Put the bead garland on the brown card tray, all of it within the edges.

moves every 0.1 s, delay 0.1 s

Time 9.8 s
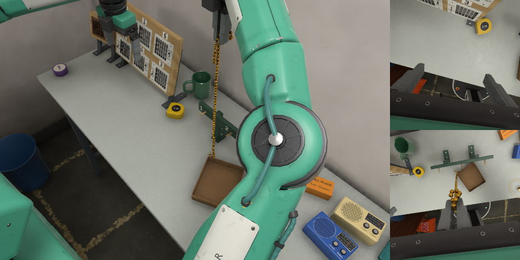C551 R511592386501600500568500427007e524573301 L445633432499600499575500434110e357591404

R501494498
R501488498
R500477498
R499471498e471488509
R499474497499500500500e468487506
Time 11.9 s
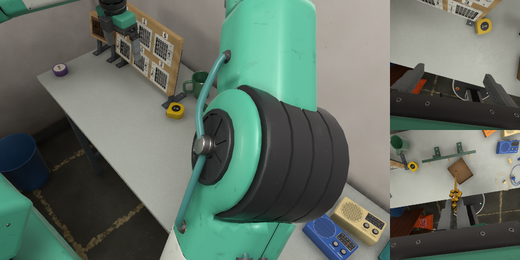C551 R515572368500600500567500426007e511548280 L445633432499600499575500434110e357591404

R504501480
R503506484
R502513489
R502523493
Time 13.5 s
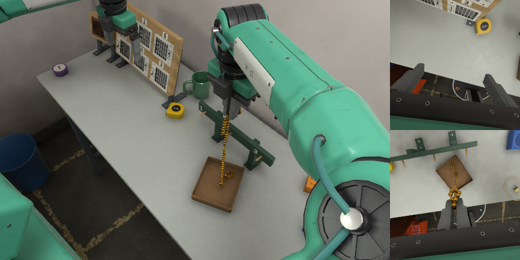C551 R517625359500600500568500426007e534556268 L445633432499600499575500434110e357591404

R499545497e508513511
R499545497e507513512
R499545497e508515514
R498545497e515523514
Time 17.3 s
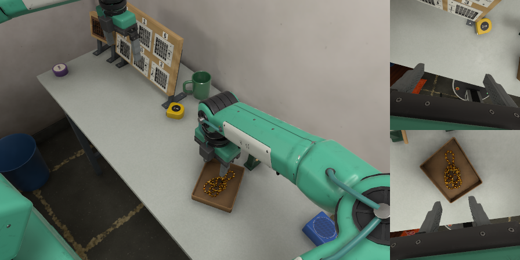C551 R510665352500600501568500426050e550575275 L445633432499600499575500434110e357591404

hold
hold
R500499498
R500499498
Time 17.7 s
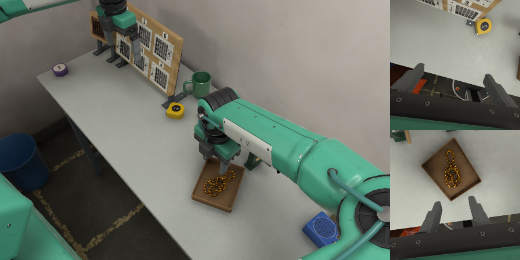C551 R510663352500600500568500426050e549574274 L445633432499600499575500434110e357591404

hold
hold
hold
hold
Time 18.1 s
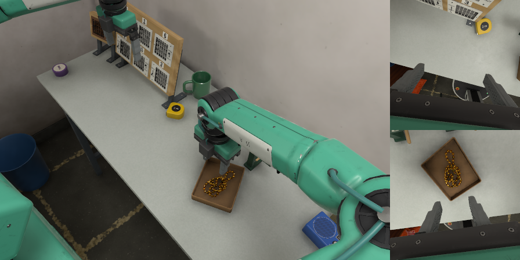C551 R510663352500600500568500426050e549574274 L445633432499600499575500434110e357591404

hold
hold
hold
hold
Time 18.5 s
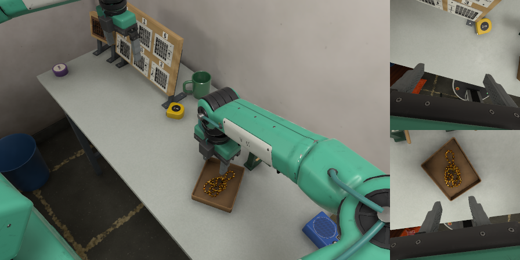C551 R510663352500600500568500426050e549574274 L445633432499600499575500434110e357591404

done
